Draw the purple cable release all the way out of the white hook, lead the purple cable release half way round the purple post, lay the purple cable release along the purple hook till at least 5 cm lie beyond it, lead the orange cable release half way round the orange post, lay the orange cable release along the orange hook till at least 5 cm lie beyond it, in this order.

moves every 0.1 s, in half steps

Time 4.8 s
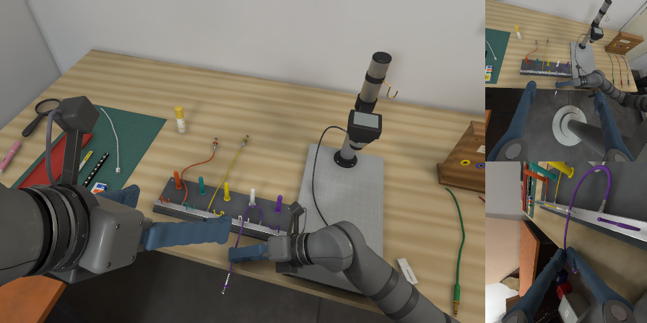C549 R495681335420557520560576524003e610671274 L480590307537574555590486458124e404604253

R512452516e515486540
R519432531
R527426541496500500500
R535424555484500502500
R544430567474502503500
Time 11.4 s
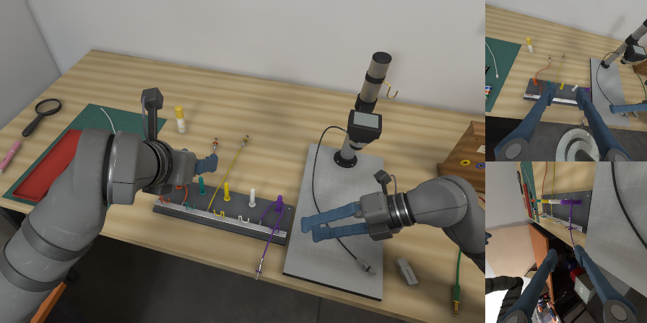C549 R537657338419558510558581502038e647655283 L480620356526570566595492471040e414620262

L501582624510488502500e533522533
L501584622510488502500e535518537
L501586622510488502500e543524539
L501586620510488502497e547524541
L501588620508488502500e553526543
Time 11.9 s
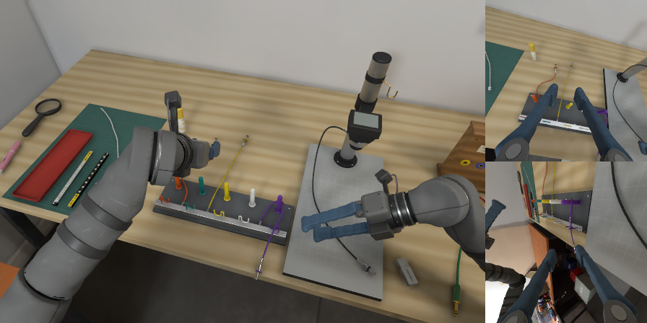C549 R537657338419558510558581502041e648655283 L480637380519567572597495478036e421623269

L501588620508488504500e553516547
L501590618508488504500e559518550
L501590618510488504496
L501592616510490502500
L501592614508490502500e579514552
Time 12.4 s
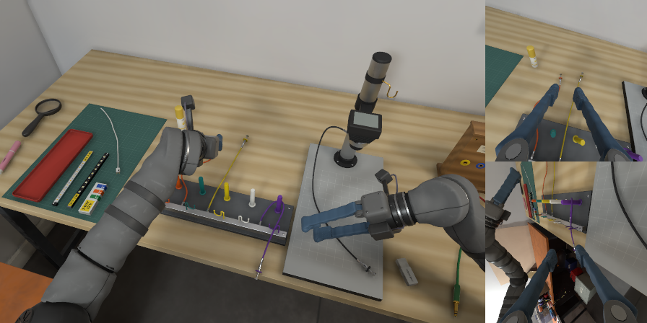C549 R537657338419558510558581502041e648655283 L480655404513564576599498485032e434627279

L501594614508488502500e586506556
L501590610508488502500e594502559
L501580596508490502500e591496554
L500566574506492502497e577488546
L499540548e549488531
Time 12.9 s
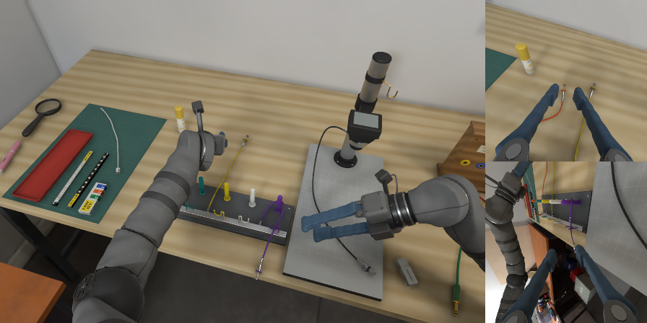C549 R537657338419558510558581502041e648655283 L480671423507561579600500491032e451627291

Le526492517
hold
hold
hold
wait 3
L502512510
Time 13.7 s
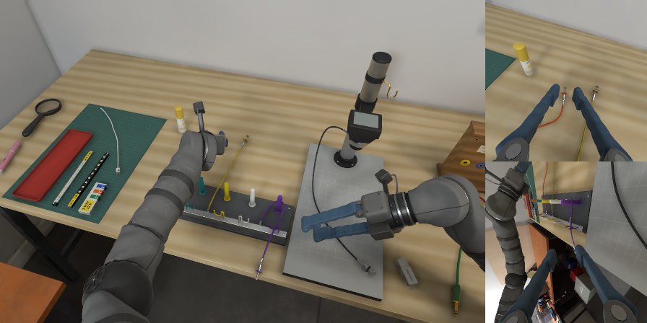C549 R537657338419558510558581502041e648655283 L480673425506560579600500492029e454626293

L501526520500498500500
L501540524
L501544522
L500542514502498500500
L500536508
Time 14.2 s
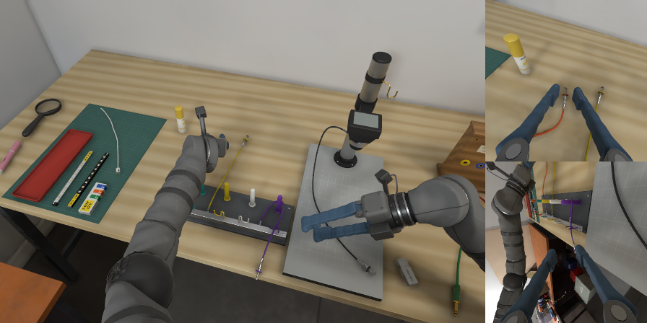C549 R537657338419558510558581502041e648655283 L480679429506560580600500493029e462626296

L500530504
L500524502
L500516502
L500510500
hold
L500506500498500500490
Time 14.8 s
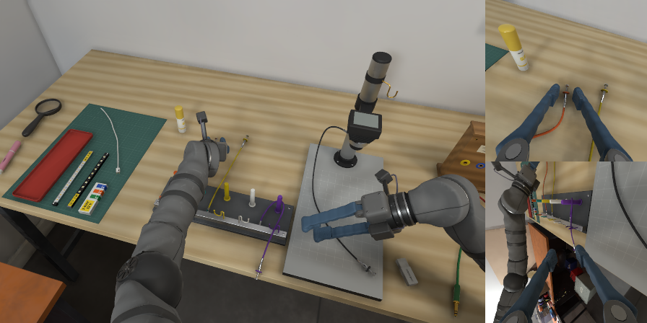C549 R537657338419558510558581502041e648655283 L480684429505560580600500493029e465626297

L500506500498500500490
L500506500498500500490
L500504500500500500490
L502504500500500500481
hold
